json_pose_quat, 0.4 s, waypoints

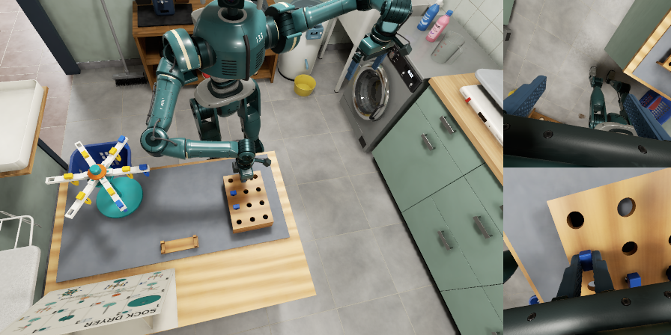R 427 -151 83, 1 -1 -100, 96 -29 1, 16. L 414 302 463, 0 0 -100, 0 -100 0, 110. Base. Camera 847 -429 1070, -39 29 -87, 49 87 7
{"right": {"position": [0.427, -0.151, 0.083], "rotation": [0.006, 0.804, 0.594, -0.001], "gripper": 0.016}, "left": {"position": [0.414, 0.302, 0.463], "rotation": [0.000, -1.000, 0.000, 0.000], "gripper": 0.110}, "base": [0.000, 0.000, 0.000]}

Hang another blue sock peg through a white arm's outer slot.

{"right": {"position": [0.427, -0.150, 0.093], "rotation": [0.001, 0.802, 0.598, -0.002], "gripper": 0.000}}
